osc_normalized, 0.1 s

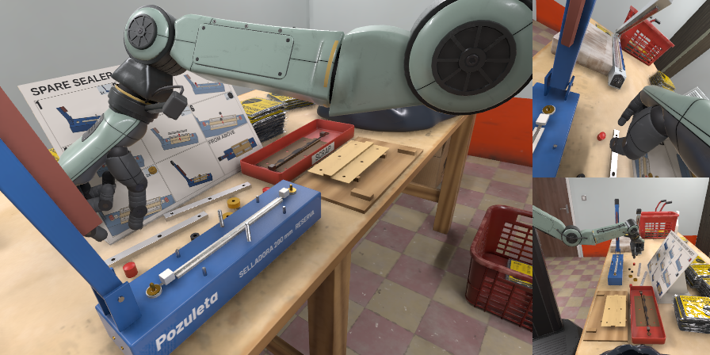R 62 743 86, 0 0 -100, -64 77 0, 15, tips 19 32 149, 21 80 150, 8 52 90, -14 48 79. Base. Camera -239 406 352, 83 28 -48, 27 -96 -9

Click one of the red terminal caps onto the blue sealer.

[-0.003, 0.007, -0.041, -0.009, -0.001, 0.010, 0.74, 0.000, 0.000, 0.000, 0.000, 0.000, 0.000, 0.000, 0.000, 0.000, 0.000, 0.000, 0.000, 0.000, 0.000, 0.000]
